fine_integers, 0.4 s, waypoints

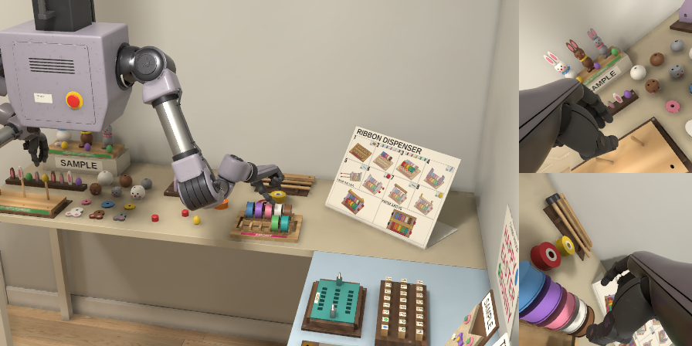R 362 -501 910, 14 -56 -82, 94 -19 29, 41, tips 15 8 124, 24 85 126, 5 43 74, -11 40 66, -27 38 59. L 312 323 975, 0 0 -100, -100 0 0, 20, tips 15 -30 125, 22 -65 126, 5 -64 125, -11 -40 67, -27 -37 59. Base. Camera -1583 -865 1849, 90 19 -40, 21 -98 0
36228,-50063,90991,20471,15356,-3161,4144,1509,761,12421,2393,8484,12570,500,4326,7415,-1132,4021,6593,-2712,3793,5903,31246,32319,97469,-22214,22213,-9,2000,1519,-2950,12463,2202,-6457,12562,500,-6443,12524,-1128,-3992,6654,-2700,-3740,5936,0,0,0

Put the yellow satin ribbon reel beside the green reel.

42930,-49438,89767,23851,16960,468,4164,1557,776,12430,2382,8468,12569,500,4328,7426,-1145,4026,6558,-2739,3786,5911,31254,32334,97476,-22218,22213,-9,2017,1527,-2937,12464,2206,-6404,12578,500,-6396,12544,-1126,-4066,6607,-2671,-3747,5928,-4,-11,4
